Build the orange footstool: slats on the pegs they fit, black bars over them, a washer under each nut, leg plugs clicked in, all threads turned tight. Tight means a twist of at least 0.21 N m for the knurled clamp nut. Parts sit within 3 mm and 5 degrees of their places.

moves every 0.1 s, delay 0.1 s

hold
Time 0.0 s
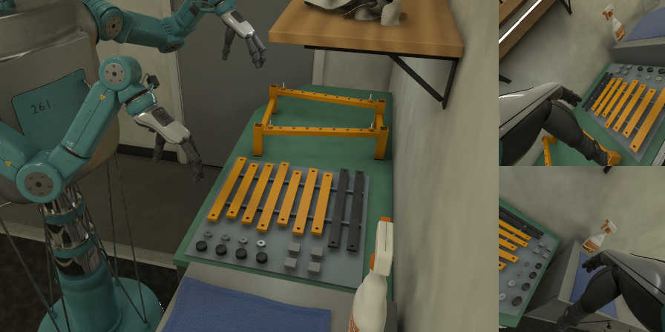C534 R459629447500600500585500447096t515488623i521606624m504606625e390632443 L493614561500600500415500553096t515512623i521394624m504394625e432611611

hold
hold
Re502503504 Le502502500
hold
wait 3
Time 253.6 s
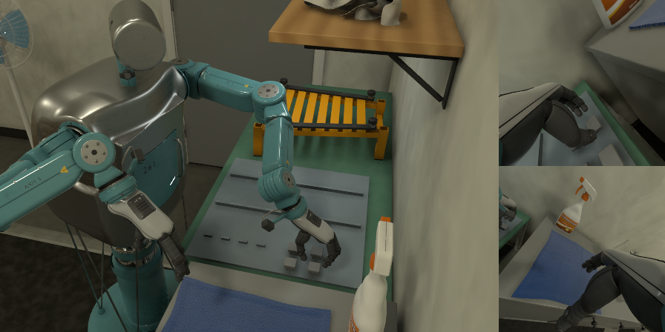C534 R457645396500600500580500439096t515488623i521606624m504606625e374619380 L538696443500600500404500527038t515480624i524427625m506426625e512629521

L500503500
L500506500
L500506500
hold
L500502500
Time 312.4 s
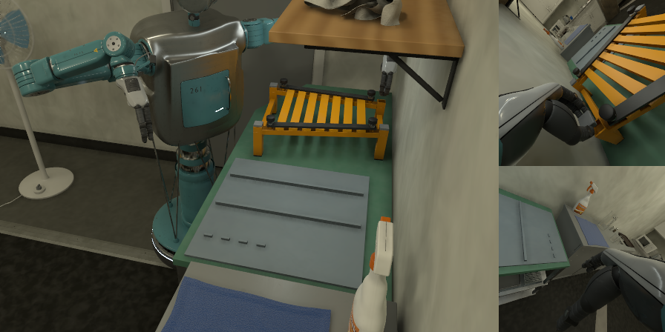C534 R425645517500600500539500408096t515488623i521606624m504606625e346620544 L623670626500600500521500598024t515473624i524434625m506434625e572625687

L500503500
hold
L500501500
hold
hold
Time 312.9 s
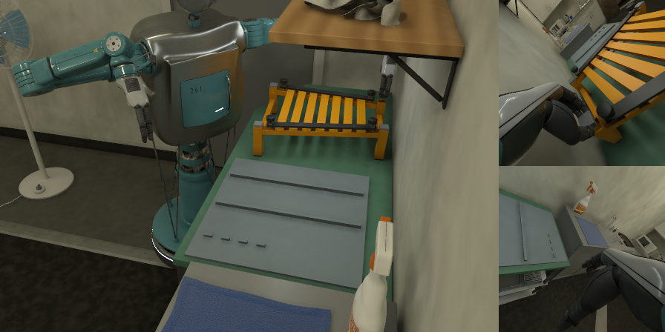C534 R425645517500600500539500408096t515488623i521606624m504606625e346620544 L623671626500600500521500598024t515473624i524434625m506434625e572626687

hold
L500504500500498500500
L500508500
L500509501500498500500
L500508500
L500507500
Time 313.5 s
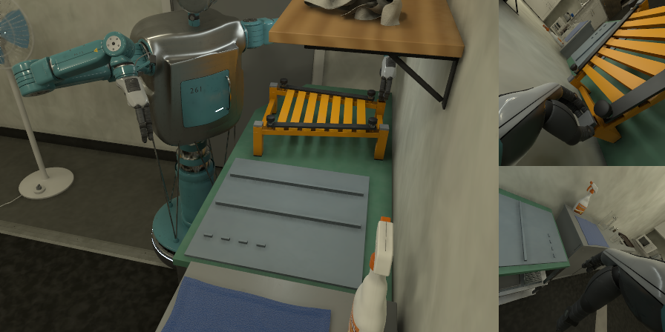C534 R425645517500600500539500408096t515488623i521606624m504606625e346620544 L623674627500600500518500598024t515473624i524434625m506434625e572627689

L500506500
L500507500
L500508500
L500509500501500500500
L500510500
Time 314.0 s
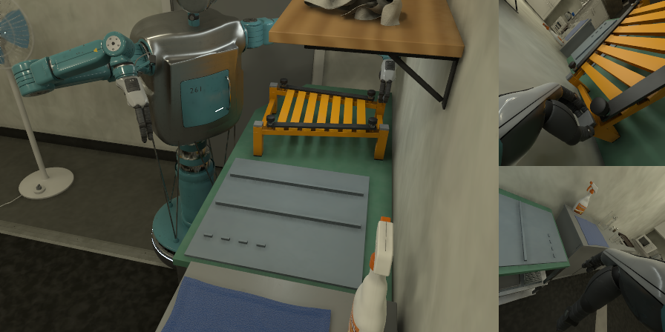C534 R425645517500600500539500408096t515488623i521606624m504606625e346620544 L623677626500600499518501598024t514473624i524434625m506434625e572627688

L500511500
L500512500
hold
hold
L501505501
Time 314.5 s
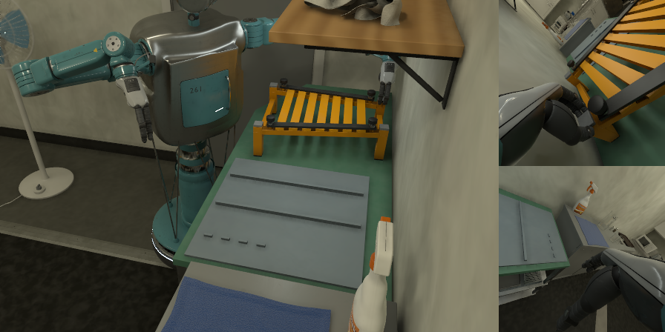C534 R425645518500600500539500408096t515488623i521606624m504606625e346620544 L623678626500600499518500598024t514473624i524435625m506434624e572628688

L501502501t504471490
L500499500
L500497500
hold
hold
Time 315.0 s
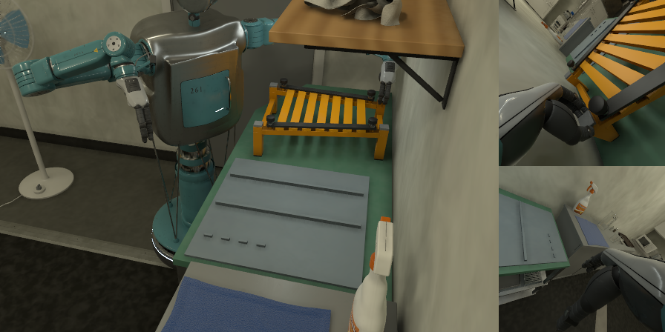C534 R426645517500600500539500408096t515488623i522605624m505606625e346620544 L623678626500600500518500598024t514473624i524434625m506434625e572627688

hold
hold
Ri501500500m501500500
Ri502500500m502500500
hold
Ri502500500
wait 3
R509501499t500502501i500494501m500497500 Lt503478493i498512497m500511496
R520503497t500508501i500489501m500492500 Lt501492498i499504499m500504499
R532504496t500512501i500486501m500488500 L500498500t500501500i500499500m500499500
